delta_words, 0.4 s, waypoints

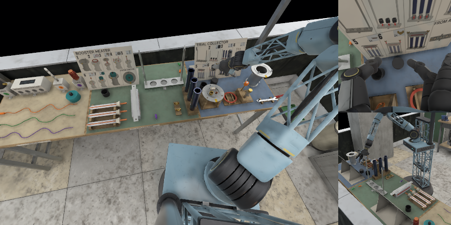R 383 775 784, -8 82 56, 99 14 -5, 67, tips 0 -46 176, 30 125 157, 0 44 178, -30 125 157. Camera 1687, 0 88 47, 100 0 0

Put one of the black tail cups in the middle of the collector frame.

R right 14 down 51 near 16 tipaway 13 ccw 23 tipright 5 open 1t500500500i500499500m500500500r500500500
